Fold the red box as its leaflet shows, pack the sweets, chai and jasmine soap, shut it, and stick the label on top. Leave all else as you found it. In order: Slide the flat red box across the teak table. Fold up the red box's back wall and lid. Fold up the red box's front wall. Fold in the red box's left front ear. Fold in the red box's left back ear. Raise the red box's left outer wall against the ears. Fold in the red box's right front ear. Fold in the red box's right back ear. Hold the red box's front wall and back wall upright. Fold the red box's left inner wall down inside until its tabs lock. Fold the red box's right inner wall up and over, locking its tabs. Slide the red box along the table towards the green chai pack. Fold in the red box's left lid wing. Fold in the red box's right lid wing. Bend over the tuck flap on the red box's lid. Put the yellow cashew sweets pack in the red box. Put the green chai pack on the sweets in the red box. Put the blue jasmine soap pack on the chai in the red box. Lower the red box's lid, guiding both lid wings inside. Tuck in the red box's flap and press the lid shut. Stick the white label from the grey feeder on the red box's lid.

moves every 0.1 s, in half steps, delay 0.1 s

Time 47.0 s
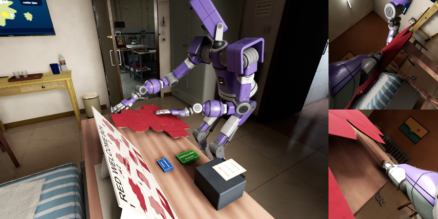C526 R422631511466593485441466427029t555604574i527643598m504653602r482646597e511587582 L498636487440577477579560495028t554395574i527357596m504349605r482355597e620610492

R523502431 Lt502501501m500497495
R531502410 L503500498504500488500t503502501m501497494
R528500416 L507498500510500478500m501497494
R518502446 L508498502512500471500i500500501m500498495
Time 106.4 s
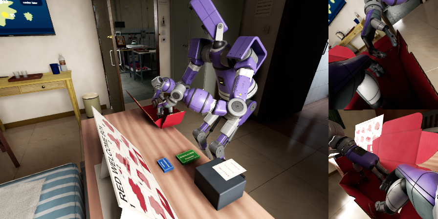C526 R494611493554570454435500424030t516524624i521569625m504570625r488570622e535604580 L495617467492599493566500425074t514495625i524405625m506407625r490459564e580586429

hold
hold
hold
Rt498499500
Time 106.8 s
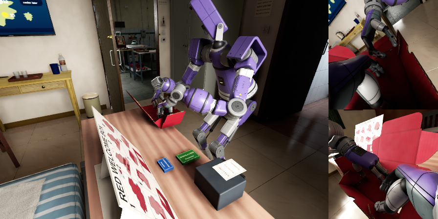C526 R494611493554570454435500424031t516523625i521569625m504570625r488570622e535604580 L495617467492599493566500425074t514495625i524405625m506407625r490459564e580586429

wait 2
R477502500500506500500t499499500
R438500503500518500500
R414498516500528500500t499500500
R409498536500530500500t500501500e488492503
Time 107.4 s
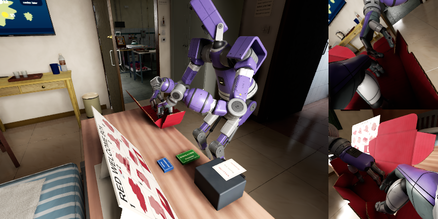C526 R489611493551570451431500428031t515523625i521569625m504570625r488570622e533603580 L495617467492599493566500425074t514495625i524405625m506407625r490459564e580586429

R415496553500528500500e491492513
R418496561500526500500
R414496559502518499500
R410498545
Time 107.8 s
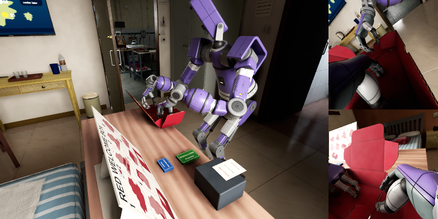C526 R471610502541570441418500443030t514524625i521569625m504570625r488570622e530601582 L495617467492599493566500425074t514495625i524405625m506407625r490459564e580586430

R416498524
R433500499
R457504477501498502500
R472506463
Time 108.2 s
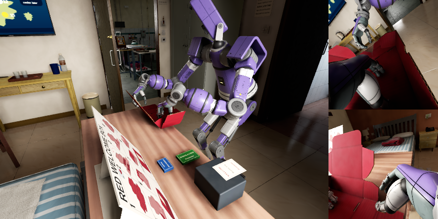C526 R455609508539570441416501445030t514524625i521569625m504570625r488570622e521596580 L495617467492599493566500425074t514495625i524405625m506407625r490459564e580586430

R494510457500496500500
R515510453500490500500
R535510466
R551504494500502500500
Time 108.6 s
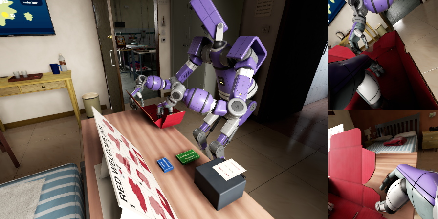C526 R453611500542570442419500442030t514524625i521569625m504570625r488570622e517594574 L495617467492599493566500425074t514495625i524405625m506407625r490459564e580586430

R561504514500514500500
R567502512500520500500
R563504498500526500500
R560504483501532497500e582538498
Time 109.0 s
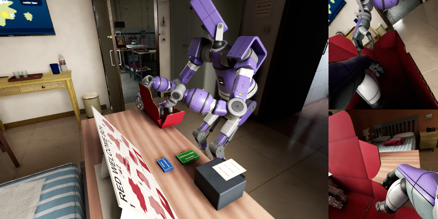C526 R465611501537571440415500448031t514524625i521570625m504570625r488570622e528601580 L495617467492599493566500425074t514495625i524405625m506407625r490459564e580586430

R552502470501536497500
R542502457499538498500
R528504450500538500500e549520462
R513504442500540500500i500498500e527512464
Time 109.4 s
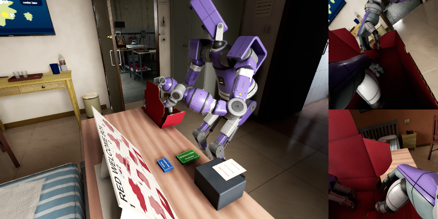C526 R475611496520571432404500471031t514524625i521570625m504570625r488570622e544608577 L495617467492599493566501425074t514495625i524405625m506407625r490459564e580586430

R497502438500538500500e507506458
R483502435500538500500e490500447
R479502447500528500500e484498456
R486502471500514500500e490498476
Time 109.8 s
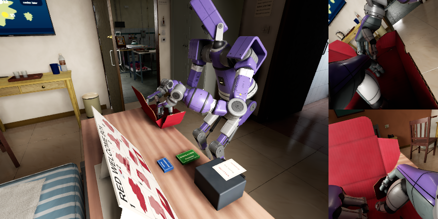C526 R475611484501571429400500498029t514524625i521568625m504569625r488570622e547609568 L495617467492599493566500425074t514495625i524405625m506407625r490459564e580586430

Ri500501500
hold
R511496514500494500500e495498529
R537488540500486500500e500496568
